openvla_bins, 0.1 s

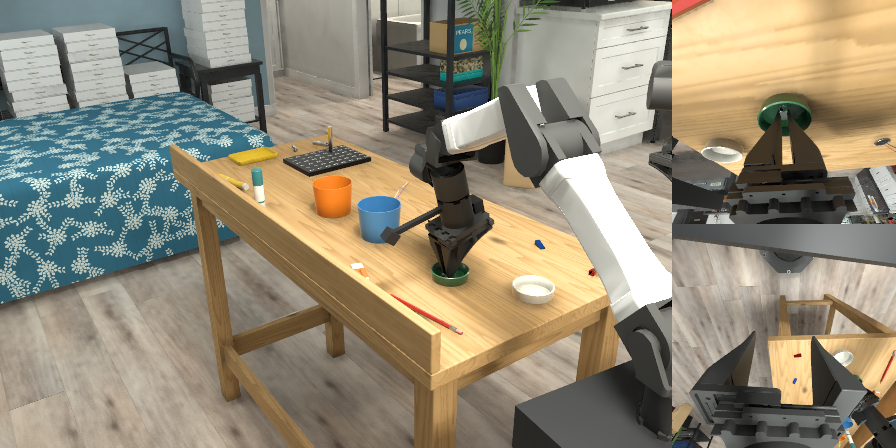R 586 -21 969, 3 91 41, -91 20 -37, 75. L 202 86 1152, 27 81 52, -47 -36 81, 9. Camera 1378, -5 -91 -41

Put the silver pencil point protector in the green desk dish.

128 128 128 128 128 128 255 128 128 128 128 128 128 13
